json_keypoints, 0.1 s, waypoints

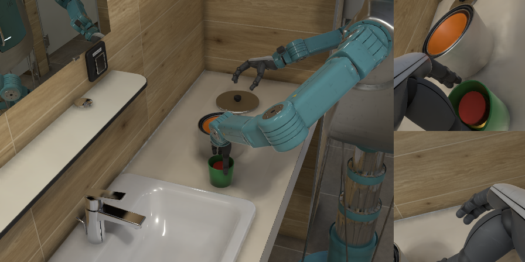R 488 -61 1059, 26 74 -63, 94 -33 0, 72, tips 15 3 124, 21 91 125, 4 91 125. L 390 301 977, 0 0 -100, -64 76 0, 95, tips 15 9 124, 21 -99 126, 4 -103 126. Base. Camera -221 1474 1960, 43 -72 -55, -87 -50 -3
{"right": {"points": [456.1, -149.6, 1134.0, 443.9, -46.0, 1058.9, 531.1, -76.8, 1059.0], "thumb": [15.4, 3.2, 124.5], "index": [20.8, 90.7, 125.3], "middle": [3.6, 90.6, 125.3]}, "left": {"points": [389.8, 301.3, 1096.5, 352.4, 345.2, 976.6, 426.7, 257.1, 976.5], "thumb": [14.9, 9.5, 123.6], "index": [21.0, -98.7, 126.4], "middle": [3.9, -102.8, 125.6]}, "base": [0.0, 0.0, 0.000]}

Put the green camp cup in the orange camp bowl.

{"right": {"points": [455.7, -149.7, 1133.1, 443.4, -45.7, 1058.5, 530.2, -76.3, 1058.4], "thumb": [15.4, 3.1, 124.5], "index": [20.8, 90.9, 125.4], "middle": [3.7, 91.4, 125.2]}, "left": {"points": [389.8, 301.5, 1089.5, 354.6, 343.2, 969.5, 425.1, 259.7, 969.6], "thumb": [14.9, 3.0, 124.6], "index": [21.0, -100.7, 125.3], "middle": [3.9, -99.8, 125.6]}, "base": [-0.2, -0.1, 0.000]}
